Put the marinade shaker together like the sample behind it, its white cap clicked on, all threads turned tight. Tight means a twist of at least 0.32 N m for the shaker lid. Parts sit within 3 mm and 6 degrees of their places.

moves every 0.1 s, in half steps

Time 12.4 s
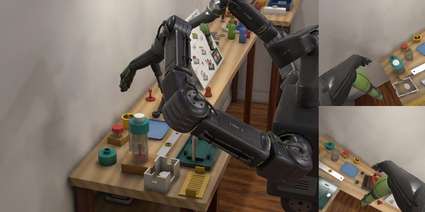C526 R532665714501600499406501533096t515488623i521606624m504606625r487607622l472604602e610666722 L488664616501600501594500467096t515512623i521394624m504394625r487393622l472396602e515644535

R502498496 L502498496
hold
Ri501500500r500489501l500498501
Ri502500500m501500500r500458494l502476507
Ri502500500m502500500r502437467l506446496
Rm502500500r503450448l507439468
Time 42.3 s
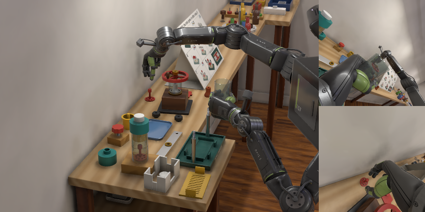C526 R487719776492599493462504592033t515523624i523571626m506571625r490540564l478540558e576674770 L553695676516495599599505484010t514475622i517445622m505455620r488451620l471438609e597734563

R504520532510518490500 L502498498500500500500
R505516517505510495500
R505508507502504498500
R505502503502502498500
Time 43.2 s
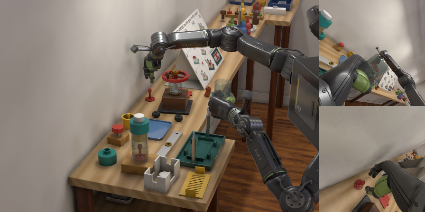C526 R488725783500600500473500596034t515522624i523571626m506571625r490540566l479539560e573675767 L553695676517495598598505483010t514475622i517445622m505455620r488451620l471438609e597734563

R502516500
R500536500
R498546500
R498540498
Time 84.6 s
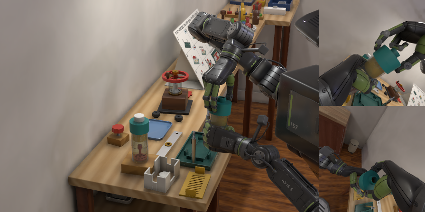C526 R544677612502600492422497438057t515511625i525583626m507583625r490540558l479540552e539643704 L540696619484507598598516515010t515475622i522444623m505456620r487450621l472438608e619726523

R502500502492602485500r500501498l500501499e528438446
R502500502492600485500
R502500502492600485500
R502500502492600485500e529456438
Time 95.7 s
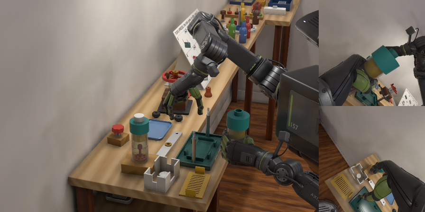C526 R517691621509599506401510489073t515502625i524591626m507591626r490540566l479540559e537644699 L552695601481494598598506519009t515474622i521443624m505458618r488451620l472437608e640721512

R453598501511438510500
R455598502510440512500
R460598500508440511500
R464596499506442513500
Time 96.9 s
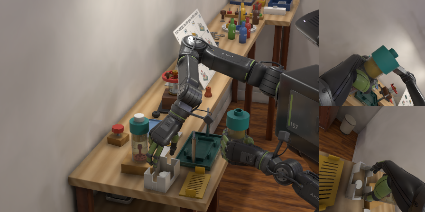C526 R501730622487598517431503428073t515502625i524591626m507591626r490540566l479540559e529666707 L552695601481494598598506519009t515474622i521443624m505458618r488451620l472437608e640721512

hold
hold
R506498501498500500500t500504500i500496500m499495500
R506500501
R506502501498500500500t500504500i500496500m500495500
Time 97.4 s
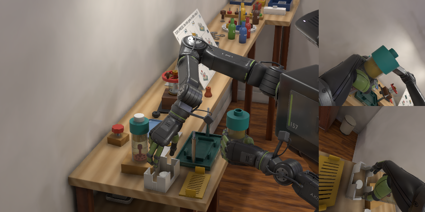C526 R501730622487598516431503428067t515505625i524588626m506587626r490540566l479540559e529666708 L552695601481494598598506519009t515474622i521443624m505458618r488451620l472437608e640721512

R506504499498498500500t500504500i500496500m500496500
R506508499t500504500i500496500
R504512501498500500500t500504500
R502514500t500505500i500498500m500497499r500500499
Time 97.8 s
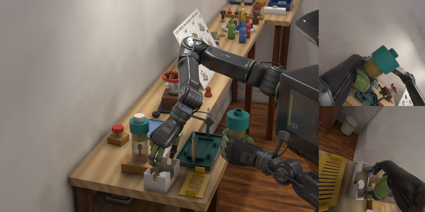C526 R502732622488598515431502427059t515509625i524583626m506583626r490540566l479540559e529668708 L552695601481494598598506519009t515474622i521443624m505458618r488451620l472437608e640721512

R502518500t500501500i500499500m500500499r499500500
R504522501
R502524500
R502526498
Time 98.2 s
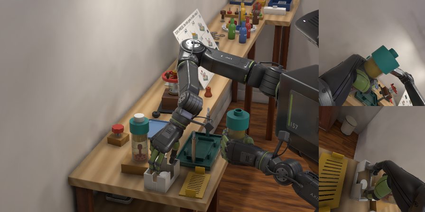C526 R502736622488598515431502427057t515511625i524583626m506583625r490540566l479540559e528670708 L552695601481494598598506519009t515474622i521443624m505458618r488451620l472437608e640721512

R502526500
R502522500r501500500
R502520500
R502516500
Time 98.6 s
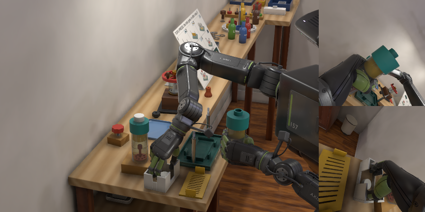C526 R502743622488598515431502427057t515511625i524583626m506583625r490540566l479540559e527672707 L552695601481494598598506519009t515474622i521443624m505458618r488451620l472437608e640721512

R502514500
R502510500 Li499516494m500499500
R502506500
hold
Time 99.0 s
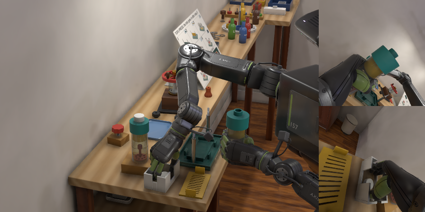C526 R502746622488598515431502427057t514511625i524583626m506583625r491540566l479540559e527674707 L552695601481494598598506519009t515474622i520444623m505457618r488451620l472437608e640721512

R502500500
hold
hold
Rt501500500
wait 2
Rt501505500i500495500m500496501
hold
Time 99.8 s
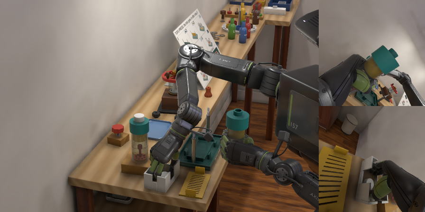C526 R502746622488598515431502427053t515513625i524580626m506581625r491540566l479540559e527674707 L552695601481494598598506519009t515474622i520444623m505457618r488451620l472437608e640721512

Ri500495500m500495500
Rt500504500i500495500m500495500
Rt500504500i500494500m500495500
Rt500504500i500494500m500495500
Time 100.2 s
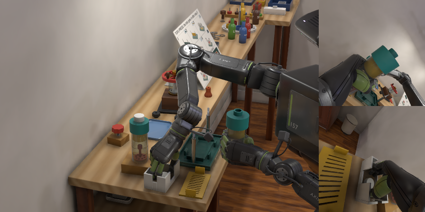C526 R502746622488598514431502427041t515518625i524573626m506575626r491540566l479540559e527674707 L552695601481494598598506519009t515474622i520444623m505457618r488451620l472437608e640721512

Rt500504500i500494500m500495500
Rt500504500i500494500m500495500 Li501514496m500501500r500502499
Rt500505500i500494500m500495500
Rt500505500i500494500m500495500
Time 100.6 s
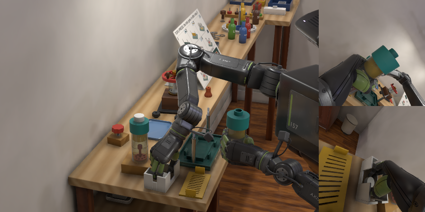C526 R502746622488598515431502427030t515522625i524566626m506569626r491540566l479540559e527674707 L552695601481494598598506519009t516474622i522442624m505457618r487451619l472437608e640721512

Rt500505500i500494500m500495500
Rt500504499i500497499m500498499
Rt501513497i499495498m500495498r500500498l500500499
Rt502521494i498492497m500492496r500500497l500500497
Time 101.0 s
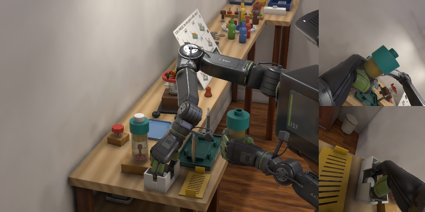C526 R502746622488598515431502427027t515524624i524564625m506568625r491540565l479540559e527674707 L552695601481494598598506519009t516474622i522442624m505457618r487451619l472437608e640721512

Rt502523494i498490497m500490496
Ri498489497m500489496r500500497l501500498
Rr500500497l501501498
Rl500501498
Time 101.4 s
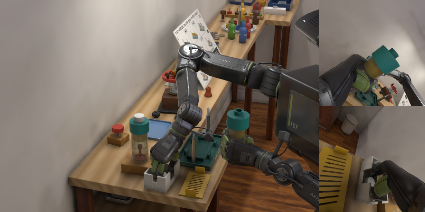C526 R502746622488598515431502427026t515525624i524563626m506568625r491540561l479540555e527674707 L552695601481494598598506519009t516474622i522442624m505457618r487451619l472437608e640721512

Rr499500497l500500498
R502492500l500500498
R504480501r500501497l500500498
R504468501
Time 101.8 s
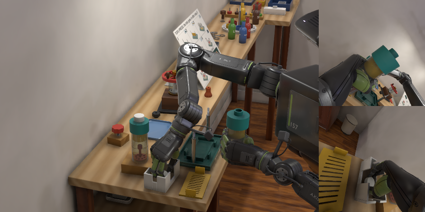C526 R502744622488598515431502427026t515525624i524563626m506568625r490540559l479540553e527673707 L552695601481494598598506519009t516474622i522442624m505457618r487451619l472437608e640721512

R502458500r500501498l500501498
R502448500e508472503
R502434500
R506416499r500501499
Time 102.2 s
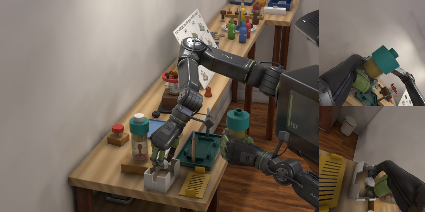C526 R502731622488598514431502427026t515525624i524563626m506568625r490541557l478541551e529668708 L552696601481494598598506519009t516474622i522442624m505457618r487451619l472437608e640721512

R512400500498500498500
R518392499497500495500
R523390495495500493500r499502499
R529388494493500493500e518458503
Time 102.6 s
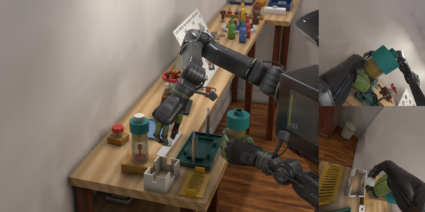C526 R505708621491599511431502427026t515525624i524563626m506568625r490543556l478541551e532661710 L552695601481494598598506519009t516474622i522442624m505457618r487451619l472437608e640721512

R533390493493500493500e518456501
R540392492493500493500e517460496 L499498508
R544398490493500493500e515462492 L491498521498500498500
R548400491493500493500e516462488 L480498538
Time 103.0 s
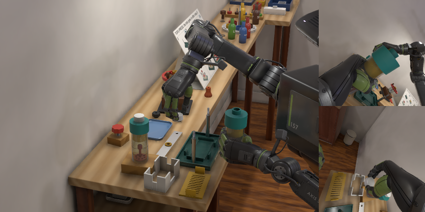C526 R513688619496600506431501427026t515525624i524563626m506568625r490543556l478541551e536652710 L551696603481494598598505519009t516474622i522442624m505457618r487451619l472437608e638723514

R554402490493500493500e516460484 L472496554
R563408487493502493500e519458483 L468498564498500498500i498516494r500501500l501503500
R571416484493502493500e519456481 L469496562
R582430482493500493500e519460481 L474496551
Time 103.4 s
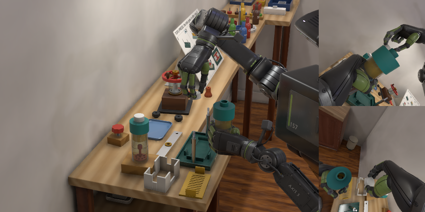C526 R528666615502600500431501428026t515525624i524563626m506568625r490543556l478541551e540643707 L543695617482495598598504519009t516474622i522444624m505457618r487451620l472437608e625733525

R588452479495500493500e519464481 L485498536
R578474479497500495500 L493498521
R555492486
R533500493
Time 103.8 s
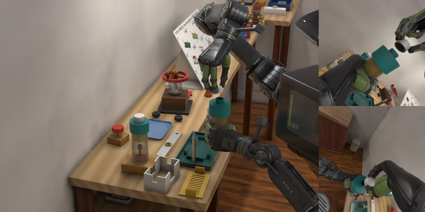C526 R542662611504600498431501428026t515525624i524563626m506568625r490543556l478541551e544637703 L541695621481495598598504519009t516474622i522444624m505457618r487451620l472437608e620736530

R517502496 L502498498498500498500
R508500497
R506498499
hold
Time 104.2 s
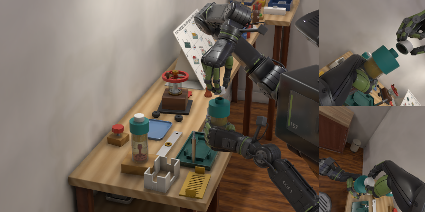C526 R544662611504600498431501428026t515525624i524563626m506568625r490543556l478541551e544636703 L541695621481496598598503519009t516474622i522444624m505457618r487451620l472437608e620735530

hold
hold
hold
R500508500496500499500 Lr501503499
R500516500492502499500
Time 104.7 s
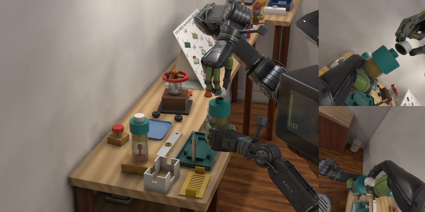C526 R543664611505600496431500428026t515525624i524563626m506568625r490543556l478541551e544637703 L541695621481496598598503519009t516474622i522444624m505457618r488451620l473437608e620735530

R500518500
R502514500498500502500
R507508495503500505500
R511502492509500509500
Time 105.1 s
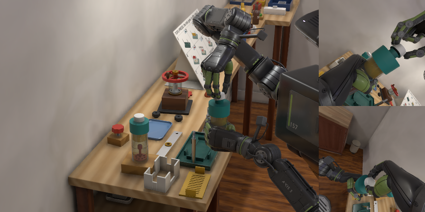C526 R544667610503600496430499428026t515525624i524563626m506568625r490543556l478541551e543638704 L541696621481496598598503519009t516474622i522444624m505457618r488451620l473437608e620735530

R514502490518500517500
R514504490523500522500e520462460
R509506491519500519500e519468466
R505506497512500512500
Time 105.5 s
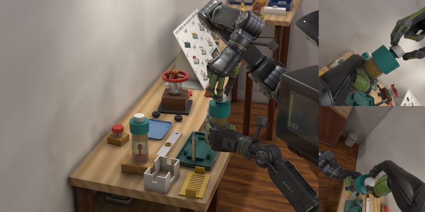C526 R545668609489599510431500428026t515525624i524563626m506568625r490543556l478541551e546631697 L541695621481495598598504519009t516474622i522444624m505457618r488451620l473437608e620735530

R502508500507500505500
R502506502
R502504502
hold
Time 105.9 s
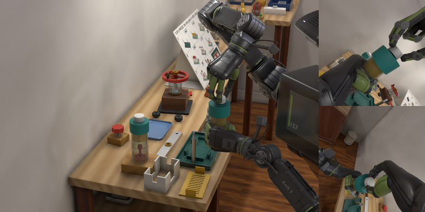C526 R545669609488599512431500428026t515525624i524563626m506568625r490543556l478541551e546631696 L541696621481495598598503519009t516474622i522444624m505457618r488451620l473437608e620735530

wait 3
Rt500511497i499495498m500494498
R502498500t500501500i500499500m500499500
Rt500498500i500502500m500502500
Rt500496500i500504500m500504500
Rt500492500i500513500m500509500r500499502l500499502
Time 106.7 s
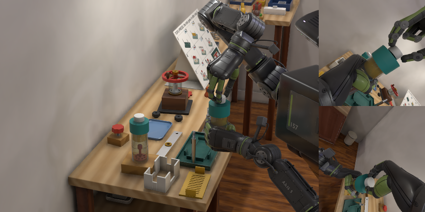C526 R545669609488599512431500428031t515522624i524566626m506570625r490543556l478541551e546631696 L541695621481495598598503519009t516474622i522444624m505457618r488451620l473437608e620735530

R504496501i500513500m500509500r501496503l501497503
R502484502496500499500t500497500i500508500m500504500r500499505l501498505
R501474504495500495500r500499503
R499478506490500488500t500501500i500499500r500500506
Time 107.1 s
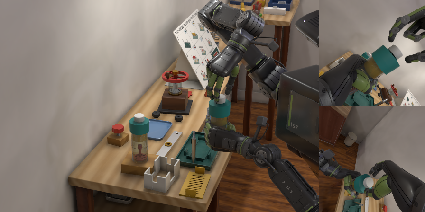C526 R544666610490599510431500428046t515516624i524577626m506577625r490541560l479539556e546631697 L541695621481495598598503519009t516474622i522444624m505457618r488451620l473437608e620735530

R497488510484500484500t500501500l500500502 Li498514496m500501499l501503499
R497492510486500486500r500500504
R499494508490500488500r500500502l500500502
hold
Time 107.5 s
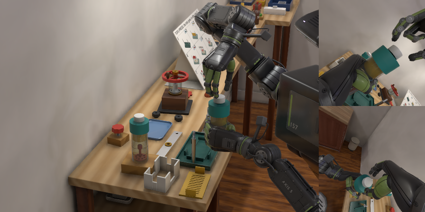C526 R544665611500600500431500428045t515517624i524576626m506577625r490540565l478539558e544636702 L541696621481496598598503519009t516474622i521442625m505458618r488451620l473438608e620735530

R502498498l501500502 Li499517494
hold
hold
Rt500505500i500494500m500495500
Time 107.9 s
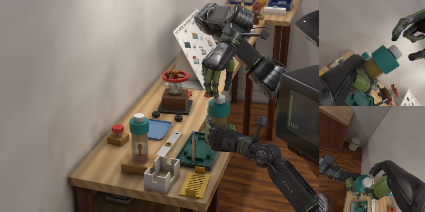C526 R544665611501600499431500428045t515517624i524576626m506577625r490540566l479539560e544636702 L541695621481496598598503519009t516474622i520442624m505458618r488451620l473438608e620735530

hold
Rt500505500i500494500m500495500
R504500501t500504500i500494500m500495500
Rt500504500i500494500m500495500
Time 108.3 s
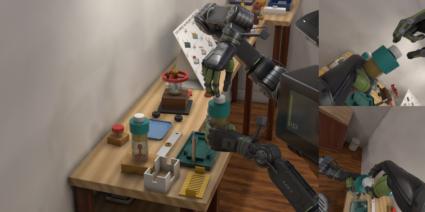C526 R544665611501600499431500428032t515522625i524569626m506571625r490540566l479539560e544636702 L541696621481496598598503519009t516474622i520442624m505458618r488451620l473438608e620735530

Rt500504500i500494500m500495500
Rt500505500i500494500m500495500
Rt500505500i500494500m500495500
Rt500505500i500493500m500495500
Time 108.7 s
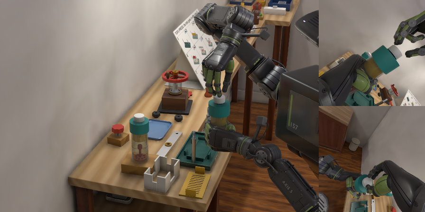C526 R544665611501600499431500428020t515528625i524561626m506564625r490540566l479539560e544636702 L541696621481496598598503519009t516474622i520442624m505458618r488451620l473438608e620735530

R502502500t500505500i500493500m500495500
R502514500t500505500i500493500m500495500 Lm500500501l500502500
R504528499t500505500i500493499m500495500
R504536501t500505500m500495500e495508505 L502496500
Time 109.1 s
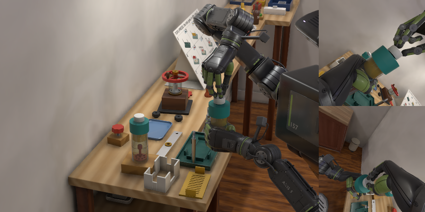C526 R544667611501600499431499428007t515533625i524553626m506558626r490540566l479539560e543637703 L541696621481496598598503519009t515474622i520443624m505457619r488451620l472438608e620736530

R504544501t500501500m500494500e495508507 L502490500500500502500i500517494m500501499
R506548503m500495500 Lt506464486i500521491m500499501r501502499l501500501
R506552503t500506499m500500499
R506548503t501514497i499497499m500499499r500500499l500500499
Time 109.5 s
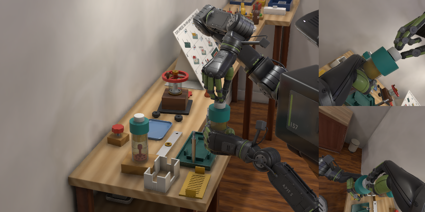C526 R544671610500600497431498428006t515530626i524550625m506552624r490540566l479539560e543638704 L540699621480494598598503520008t511474621i520446622m505456620r488451620l470434609e621738532

R503542505r500500498l500500498 L506470499
hold
hold
R503524507
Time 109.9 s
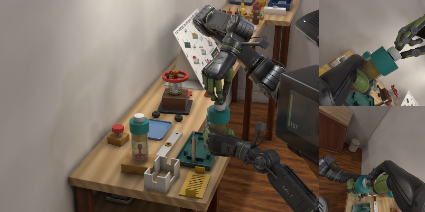C526 R544672610500600496430497428004t515533625i525553626m506552624r490540564l479539558e543638704 L540699621480492598598502520008t511474621i520447622m505456620r488451620l470433609e622739532

R503510507t500504498i499502499m500507501
R503494505t500492499i500514500m500518502r500500501l500500501
R503484505t500483499i501519500m500522501r500500502l500500502
R502482502t500481500i499523500m500519501
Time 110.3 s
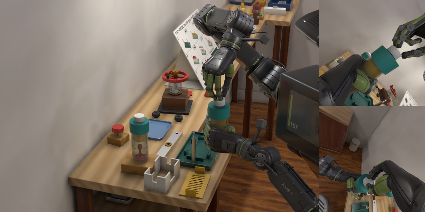C526 R544668611501600498431499428021t515527624i525561625m506566625r490540565l479539559e543637703 L541696621481492598598503519007t516473621i520445623m505456620r488451620l471435609e620737531

R502486502t500488500i499521500m500516501
R502488500t500496500m500506500
R502490500i500502500m500501500 Lt502466488i499517493r500501500
R504494501i500497500m500498500
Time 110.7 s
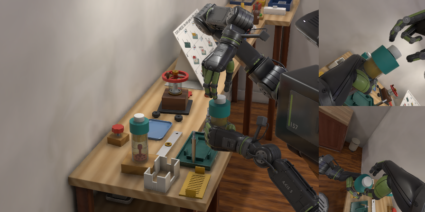C526 R544666611501600499431500428049t515516624i524581625m506579625r490540566l479539560e544636702 L541695621481495598598504519007t516473621i521446622m505456620r488451620l472435609e620735530

R504496501
hold
hold
hold
R504510499
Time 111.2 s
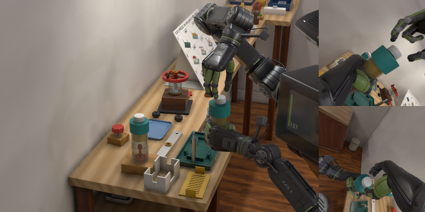C526 R544665611501600499431500428046t515516624i524578625m506578625r490540566l479539560e544636702 L541695621481495598598504519007t516473621i521446622m505456620r488451620l472435609e620735530

R504522499
R502526498502500500500e500502502
R502520498 Lt501466488r500503499l499502500
R504512499
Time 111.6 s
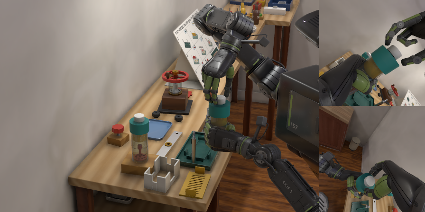C526 R544670611501600500431501428046t515516624i524578625m506578625r490540566l479539560e543637702 L541696621481496598598504519007t516473621i521446622m505456620r488451620l472435609e620735530

hold
hold
hold
Rt500505500i500496500m500495500
hold
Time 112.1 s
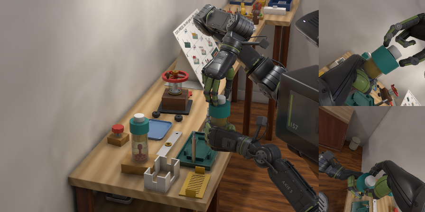C526 R544671611501600500431501428042t515518625i524576625m506575626r490540566l479539560e543637702 L541695621481496598598504519007t515473621i521446622m505456620r488451620l471435609e620735530

Ri500495500m500495500
Rt500504500i500496500m500495500
Rt500504500i500496500m500495500
Rt500504500i500496500m500495500
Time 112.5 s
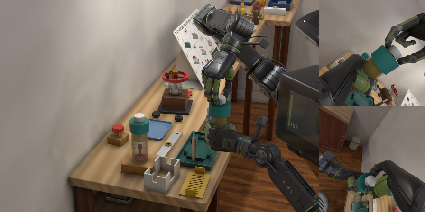C526 R544671611501600500431501428033t515523625i524571625m506570626r490540566l479539560e543637702 L541695621481496598598504519007t515473621i521446622m505456620r488451620l471435609e620735530

Rt500505500i500496500m500499500
Rt500500499i500496500
Rt500502499i499500500m500498499
Rt500507498i500498499m500494498r500500499l500500499
Rt501513498i499496499m500493498r500500497l501500497
Rt501513498i500495499m500493498 Lt500466488r501503499l500503500
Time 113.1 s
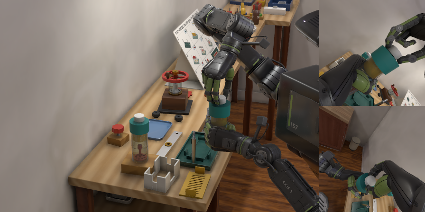C526 R544671611501600500431501428028t515525624i524568625m506568625r490540564l479539558e543637702 L541695621481496598598504519007t515473621i521446622m505456620r488451620l471435609e620735530

R504496501i499495499r500500497l501501497
R504492501t501512497i499494499m500493498r500500497l501500497
R504490499m499492498r500500497l500500498
R502492498t501513496m499492497r500500497l500500498
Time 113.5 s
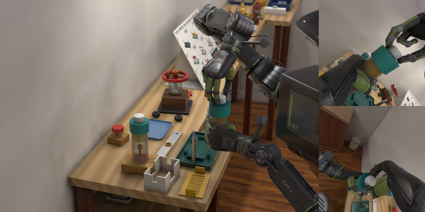C526 R544671611501600500431501428028t515525624i523568625m506568626r491540561l479539555e543637702 L541695621481496598598504519007t515473621i521446622m505456620r489452620l471435609e619735530

Rr500500497l500500498
Rm500492497l500501498
Rt501514497r499501498l500501498
R504496501t501507499i500497499m500496499r500501500l500500499
Rt500501500i500501500m499500500r500500501l500499501
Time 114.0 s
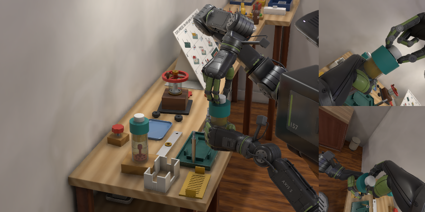C526 R544671611501600500431501428029t515524624i524568625m506568626r490541558l479540552e543637702 L541695621481496598598504519007t515473621i521446622m505456620r489452620l471435609e619735530

Rt500498500i500502500m500502500
R502498500t500496500i500504500m500504500
Rt500490500i500511500m500511499r500500502l501500502
Rt500479500i500521500m500523499r500500503l500500503
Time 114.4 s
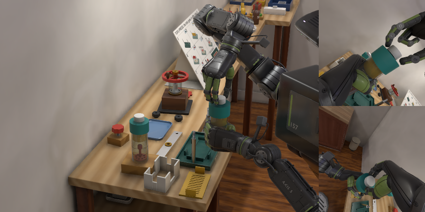C526 R544671611501600500431501428044t515517625i524577626m506577625r491540560l479539554e543637702 L541696621481496598598504519007t515473621i521446622m505456620r489452620l471435609e620735530

Ri500518500m501519500r500500504
Rm501511500r500500504l500499502
Rl500500502
R504500501t500499500r500500502
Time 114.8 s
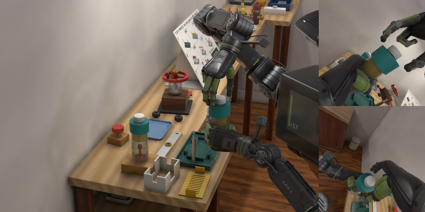C526 R544671611501600500431501428075t515502624i524591625m506592625r491540564l478539557e543637702 L541696621481496598598504519007t515473621i521446622m505456620r489452620l471435609e620735530

Rr499500502l501500502
Rl501500502
Rr500500501
hold
R504506499
R504518499500500502500
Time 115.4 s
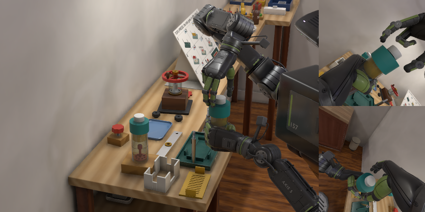C526 R544671611501600500431501428075t515502624i524591625m506592625r490540566l479539559e543637702 L541695621481495598598504519007t515473621i521446622m505456620r489452620l471435609e620735530

R502524500
R502524500
R504516501
R504506501
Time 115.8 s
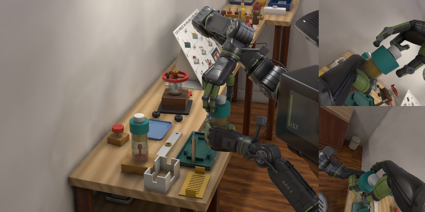C526 R544677611500600500431500428075t515502624i524591625m506592625r490540566l479539559e542639703 L541695621481496598598504519007t515473621i521446622m505456620r489452620l471435609e620735530

hold
Lt500466488l501504500
hold
Rt500505500i500495500m500495500
hold
Ri500495500m500495500
